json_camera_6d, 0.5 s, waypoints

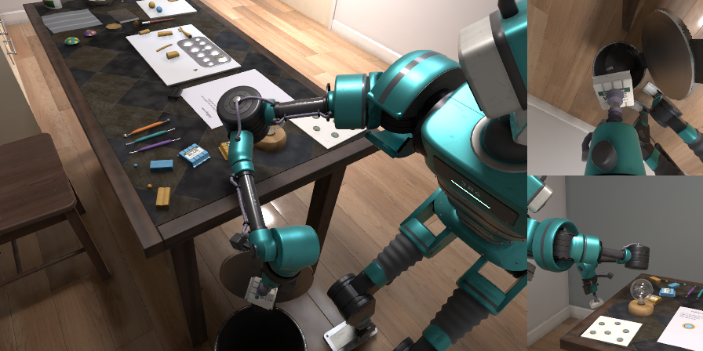R -3 238 734, -31 64 71, 21 -68 70, 0. Camera 1330, 5 -71 -70
{"arm": {"position": [-0.003, 0.238, 0.734], "rotation": [-0.928, -0.366, -0.073, 0.212, -0.677, 0.705], "gripper": 0.000}}

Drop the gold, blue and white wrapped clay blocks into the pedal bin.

{"arm": {"position": [0.004, 0.259, 0.753], "rotation": [-0.927, -0.367, -0.075, 0.211, -0.675, 0.707], "gripper": 0.000}}
